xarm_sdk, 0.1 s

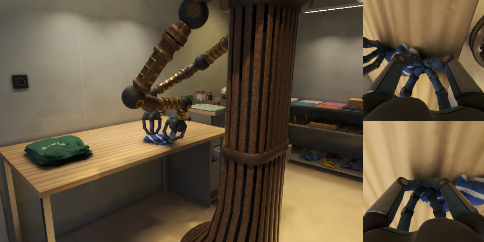R 687 -13 828, 0 0 -100, -71 71 0, 5, tips 0 -13 178, 12 0 178, 0 12 178, -12 0 178. L 487 2 835, 47 0 -88, -63 -71 -33, 7, tips 0 15 174, 15 1 173, 0 -12 173, -15 0 173. Base. Camera -670 1101 1319, 68 -70 -22, -72 -69 0
right.set_servo_cartesian([687.1, -13.2, 828.0, -179.9, 0.0, -135.0])
right.set_gripper_position(22)
right.move_thumb(0.0, -12.8, 178.2)
right.move_index(11.8, -0.2, 177.7)
right.move_middle(-0.1, 12.0, 177.8)
right.move_ring(-11.9, -0.3, 177.7)
left.set_servo_cartesian([486.7, 1.7, 835.2, -159.4, -19.3, -48.7])
left.set_gripper_position(29)
left.move_thumb(0.0, 14.7, 174.0)
left.move_index(15.2, 0.6, 173.4)
left.move_middle(0.4, -11.7, 172.5)
left.move_ring(-15.0, 0.4, 172.9)
base.move(0.0, 0.0, 0.0)

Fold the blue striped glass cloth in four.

right.set_servo_cartesian([687.4, -12.8, 827.5, -179.9, 0.0, -135.0])
right.set_gripper_position(10)
right.move_thumb(0.0, -10.9, 177.2)
right.move_index(9.3, -0.2, 176.3)
right.move_middle(-0.1, 9.0, 176.4)
right.move_ring(-9.4, -0.4, 176.3)
left.set_servo_cartesian([486.6, 1.5, 835.1, -159.4, -19.3, -48.7])
left.set_gripper_position(0)
left.move_thumb(0.0, -6.2, 159.4)
left.move_index(-16.2, -0.3, 149.7)
left.move_middle(0.4, 18.2, 149.2)
left.move_ring(15.6, 0.4, 150.6)
base.move(0.1, 0.1, 0.0)
